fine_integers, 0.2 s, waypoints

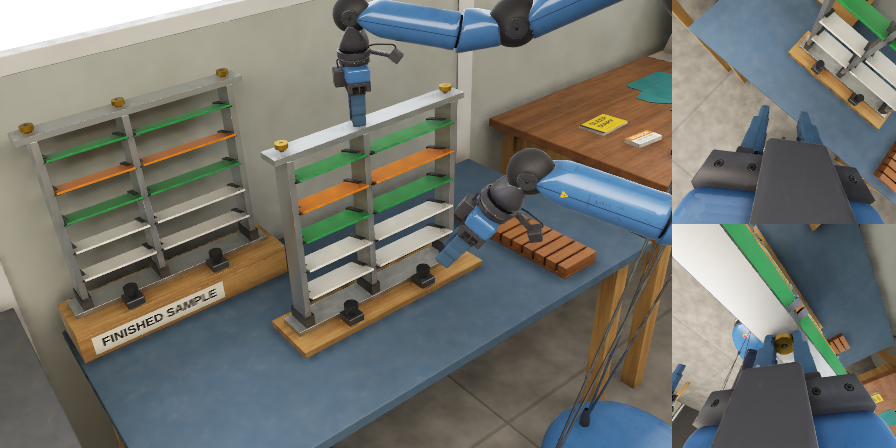R 696 -21 489, 0 0 -100, 55 -84 0, 26. L 414 231 362, 59 3 -81, 2 -100 -2, 42. Base. Camera 117 1239 1074, 39 -76 -52, -90 -42 -7
69643,-2079,48937,30092,8957,4,2632,41400,23119,36211,-29622,-240,-9663,4170,0,0,0

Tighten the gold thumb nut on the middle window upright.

69644,-2068,48926,31344,1821,-7,2035,41412,23122,36204,-29623,-240,-9661,4170,-7,-8,0
